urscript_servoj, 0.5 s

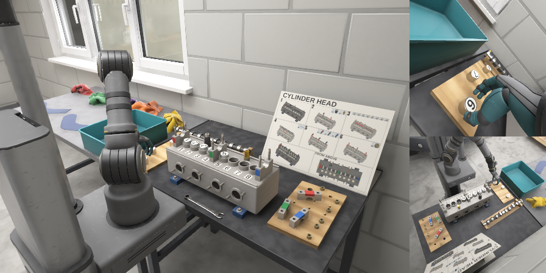R joints -46 25 16 123 -81 36 123, 329 312 833, 0 0 -100, 100 9 0, 38, tips 13 14 104, 20 64 105, 5 65 105. Torso joints 522. Base. Camera -276 -609 1433, 66 61 -44, 66 -75 -5
servoj([-0.7965, 0.4433, 0.2709, 2.1543, -1.4054, 0.6249, 2.1498])
rq_move(134)
set_thumb([0.013, 0.014, 0.104])
set_index([0.020, 0.064, 0.105])
set_middle([0.005, 0.065, 0.105])
set_torso([0.522])
set_base([0.000, 0.000, 0.0000])

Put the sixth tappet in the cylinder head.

servoj([-0.8097, 0.4803, 0.2564, 2.1500, -1.4576, 0.6209, 2.2076])
rq_move(183)
set_thumb([0.013, 0.020, 0.104])
set_index([0.020, 0.056, 0.105])
set_middle([0.005, 0.055, 0.105])
set_base([0.000, 0.000, 0.0001])
